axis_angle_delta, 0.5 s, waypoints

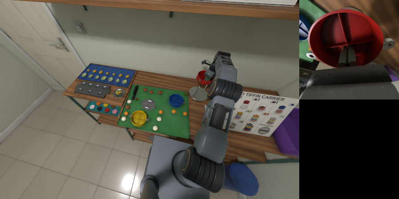R 679 -112 186, 1 0 -100, 77 -64 1, 1. Base. Head 14 55. Camera 9 184 744, 55 14 -82, 25 -97 0

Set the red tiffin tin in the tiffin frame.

position: -1.4 -1.5 -0.7; rotation: -0.40 -0.03 -0.92 1.3; gripper: 0.0
base: 0.0 0.0 0.0
